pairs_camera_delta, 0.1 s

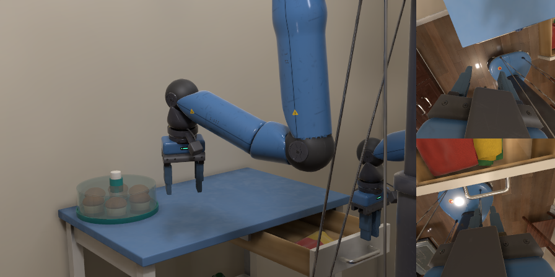R 423 249 1607, 5 96 28, 79 -21 57, 22. L -57 113 1437, 0 93 37, 99 -6 16, 60. Base. Camera 1401, -3 -98 -20

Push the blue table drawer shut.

R: position x=+15 y=+28 z=+4 rotation rx=+0.2 ry=-0.5 rz=+2.4 | L: position x=-1 y=+0 z=+0 | base forward=+0 left=+0 turn_left=+0.0
